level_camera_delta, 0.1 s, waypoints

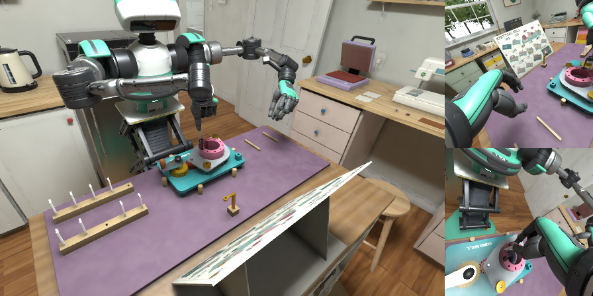R -60 375 665, -2 100 5, 6 -5 100, 0, tips 15 39 124, 16 53 126, 7 44 65, -10 42 58, -22 41 52. L 205 381 772, -37 88 -29, -21 23 95, 31, tips 15 -24 124, 23 -69 125, 6 -70 125, -10 -40 66, -22 -39 60. Base. Camera 558, 2 57 82, 100 -4 0

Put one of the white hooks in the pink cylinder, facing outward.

R501504499500502498500t501509497i502492498m500500501r500499501l501499501 L500500500500500500501t500500500i500499500m500499500r500499500l500500500 B500500500
